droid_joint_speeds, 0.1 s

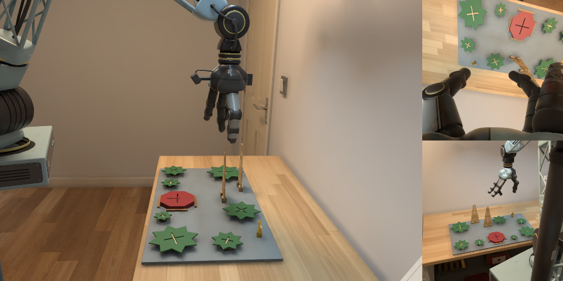R joints 33 21 16 103 -7 58 -95, 642 -218 295, -1 0 -100, 16 99 0, 83, tips 0 -61 176, 30 119 162, 0 46 178, -30 119 162. Torso joints 553. Camera 265 -1040 529, 36 89 -29, 93 -37 3

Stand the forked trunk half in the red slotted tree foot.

[-0.34, 0.18, 0.01, -0.14, -0.08, -0.08, 0.52, 0.54, 0.000, 0.024, 0.000, 0.000, 0.000, 0.000, 0.000, 0.023, 0.000, 0.000, 0.000, 0.000, 0.000]
